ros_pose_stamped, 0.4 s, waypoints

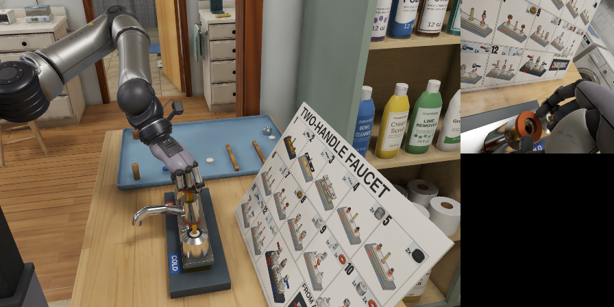R -113 -479 1011, 3 -10 -99, -85 -53 3, 16, tips 14 19 91, 14 58 92, 5 37 57, -8 35 50. Base. Camera -715 -450 1438, 85 -16 -50, -19 -98 -1
pose: {position: {x: -0.1134, y: -0.4788, z: 1.0107}, orientation: {x: 0.873, y: -0.486, z: 0.036, w: 0.035}}
gripper: {position: 0.0155}
thumb: {thumb_x: 0.0142, thumb_y: 0.0192, thumb_z: 0.0912}
index: {index_x: 0.0141, index_y: 0.0577, index_z: 0.0916}
middle: {middle_x: 0.0053, middle_y: 0.0370, middle_z: 0.0565}
ring: {ring_x: -0.0085, ring_y: 0.0348, ring_z: 0.0502}
base: {forward: 0.0000, left: 0.0000, turn_left: 0.000}

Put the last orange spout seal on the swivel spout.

pose: {position: {x: -0.1136, y: -0.4778, z: 0.9942}, orientation: {x: 0.873, y: -0.486, z: 0.036, w: 0.035}}
gripper: {position: 0.0007}
thumb: {thumb_x: 0.0139, thumb_y: 0.0213, thumb_z: 0.0901}
index: {index_x: 0.0151, index_y: 0.0529, index_z: 0.0903}
middle: {middle_x: 0.0054, middle_y: 0.0369, middle_z: 0.0566}
ring: {ring_x: -0.0085, ring_y: 0.0348, ring_z: 0.0503}
base: {forward: -0.0001, left: 0.0001, turn_left: 0.000}
